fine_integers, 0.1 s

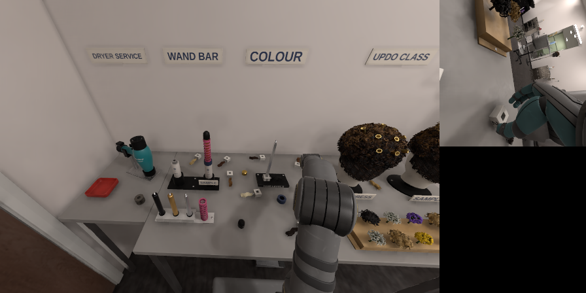R 326 -154 39, -19 36 -91, -89 -46 0, 43, tips 12 12 104, 17 67 105, 3 67 106. Base. Camera 28 161 577, 82 3 -58, 3 -100 0
32634,-15427,3878,-24596,14923,5215,4272,1249,1171,10449,1750,6658,10546,320,6748,10569,0,0,0

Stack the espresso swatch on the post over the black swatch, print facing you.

32492,-14705,2153,-24594,14914,5232,3927,1249,1471,10449,1750,6358,10546,320,6348,10569,4,-3,0
